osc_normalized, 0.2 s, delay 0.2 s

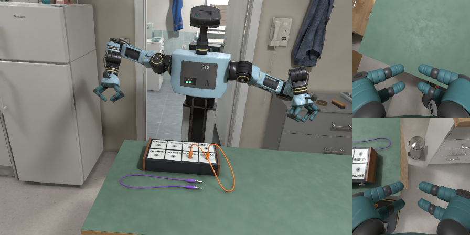R 450 -371 1070, 54 8 -84, 14 -99 0, 24, tips 19 -20 109, 19 20 109, -19 20 109, -19 -20 109. L 325 530 1044, 27 30 -91, 48 -87 -15, 22, tips 19 19 109, 19 -19 109, -19 -19 109, -19 19 109. Base. Camera 1518 176 1534, -89 -18 -41, -22 97 5

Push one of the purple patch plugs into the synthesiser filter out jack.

[0.004, -0.001, -0.002, 0.000, 0.000, 0.000, 0.57, 0.000, 0.000, 0.000, 0.000, 0.000, 0.000, 0.000, 0.000, 0.000, 0.000, 0.000, 0.000, 0.004, -0.001, -0.001, 0.000, 0.000, 0.000, 0.60, 0.000, 0.000, 0.000, 0.000, 0.000, 0.000, 0.000, 0.000, 0.000, 0.000, 0.000, 0.000, 0.101, -0.108, -0.189]
